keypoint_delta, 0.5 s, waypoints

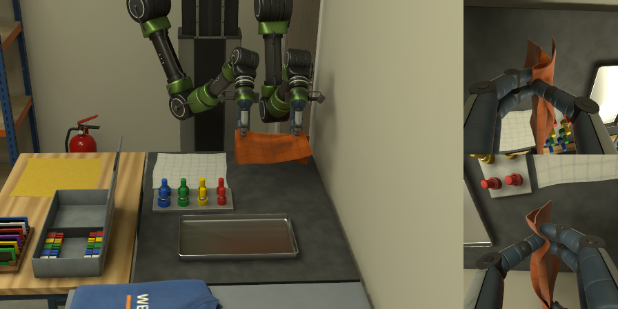R 57 860 1791, 1 99 -16, -2 16 99, 0, tips 0 -4 140, 12 8 145, -12 8 145. L 228 860 1796, 1 99 -16, -2 -16 -99, 0, tips 0 -3 139, 12 -14 145, -12 -14 145. Base. Camera 1868, 1 46 89, 100 -2 0

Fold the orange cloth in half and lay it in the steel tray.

R442502393504488463503495462t500516491i500482491m500482491 L444502395503488464506494462t500485491i500519492m500520491 B500500500
